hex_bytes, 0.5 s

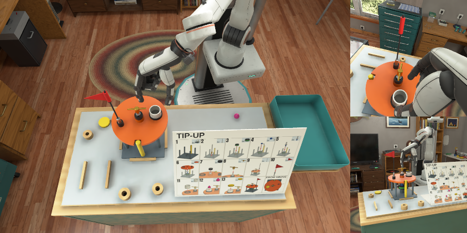R -82 654 443, -5 93 -37, -99 1 15, 49, tips 21 18 178, 21 117 180, 9 62 105, -14 57 94, -30 55 85. Camera 892, -1 87 49, 100 1 0

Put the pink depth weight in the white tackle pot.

80080080080080080045D80E6C97DA80B90F7D4800800800800800800800800800
